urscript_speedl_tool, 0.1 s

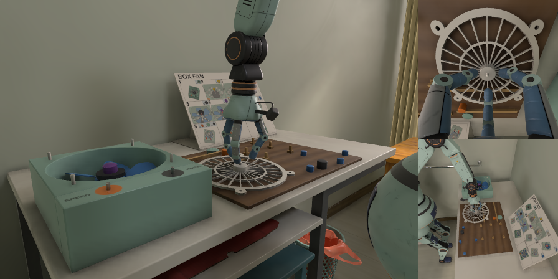R 76 194 694, -4 100 4, -99 -3 -16, 44, tips 0 -30 147, 26 15 147, -26 15 147. Base. Camera 255, 0 22 98, 100 2 0

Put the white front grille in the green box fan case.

speedl(in_tool([0.000, 0.000, 0.060, 0.00, 0.00, 0.00]), a=5)
rq_move(176)
set_thumb([0.000, 0.000, 0.000])
set_index([0.000, 0.000, 0.000])
set_middle([0.000, 0.000, 0.000])
set_base([0.000, 0.000, 0.00])
